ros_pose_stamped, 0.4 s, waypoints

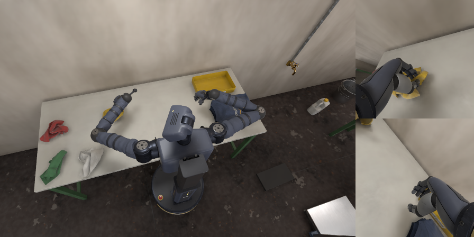R 419 -251 1003, 0 0 -100, 94 35 0, 30, tips 15 24 124, 21 69 126, 4 70 125, -12 70 122, -28 72 109. L 597 324 914, 0 1 -100, -80 -61 -1, 3, tips 17 -42 122, 21 -60 125, 4 -60 124, -13 -56 122, -28 -58 109. Base. Camera -318 183 2170, 47 -18 -87, -27 -96 5
right_pose: {position: {x: 0.4187, y: -0.2508, z: 1.0027}, orientation: {x: 0.571, y: 0.821, z: 0.001, w: 0.001}}
right_gripper: {position: 0.0303}
right_thumb: {thumb_x: 0.0151, thumb_y: 0.0244, thumb_z: 0.1243}
right_index: {index_x: 0.0210, index_y: 0.0694, index_z: 0.1256}
right_middle: {middle_x: 0.0041, middle_y: 0.0698, middle_z: 0.1250}
right_ring: {ring_x: -0.0123, ring_y: 0.0702, ring_z: 0.1216}
right_little: {little_x: -0.0279, little_y: 0.0720, little_z: 0.1095}
left_pose: {position: {x: 0.5967, y: 0.3243, z: 0.9144}, orientation: {x: -0.896, y: 0.444, z: 0.002, w: 0.007}}
left_gripper: {position: 0.0029}
left_thumb: {thumb_x: 0.0174, thumb_y: -0.0418, thumb_z: 0.1223}
left_index: {index_x: 0.0211, index_y: -0.0597, index_z: 0.1248}
left_middle: {middle_x: 0.0039, middle_y: -0.0596, middle_z: 0.1242}
left_ring: {ring_x: -0.0126, ring_y: -0.0564, ring_z: 0.1218}
left_little: {little_x: -0.0278, little_y: -0.0577, little_z: 0.1089}
base: {forward: 0.0000, left: 0.0000, turn_left: 0.000}

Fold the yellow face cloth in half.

right_pose: {position: {x: 0.4186, y: -0.2508, z: 1.0026}, orientation: {x: 0.571, y: 0.821, z: 0.002, w: 0.000}}
right_gripper: {position: 0.0305}
right_thumb: {thumb_x: 0.0155, thumb_y: 0.0242, thumb_z: 0.1243}
right_index: {index_x: 0.0210, index_y: 0.0700, index_z: 0.1248}
right_middle: {middle_x: 0.0041, middle_y: 0.0695, middle_z: 0.1250}
right_ring: {ring_x: -0.0124, ring_y: 0.0703, ring_z: 0.1216}
right_little: {little_x: -0.0278, little_y: 0.0718, little_z: 0.1095}
left_pose: {position: {x: 0.6268, y: 0.2604, z: 0.9240}, orientation: {x: -0.858, y: 0.513, z: 0.002, w: -0.001}}
left_gripper: {position: 0.0000}
left_thumb: {thumb_x: 0.0167, thumb_y: -0.0509, thumb_z: 0.1185}
left_index: {index_x: 0.0205, index_y: -0.0530, index_z: 0.1221}
left_middle: {middle_x: 0.0040, middle_y: -0.0577, middle_z: 0.1234}
left_ring: {ring_x: -0.0126, ring_y: -0.0571, ring_z: 0.1218}
left_little: {little_x: -0.0278, little_y: -0.0581, little_z: 0.1089}
base: {forward: 0.0001, left: 0.0000, turn_left: 0.000}
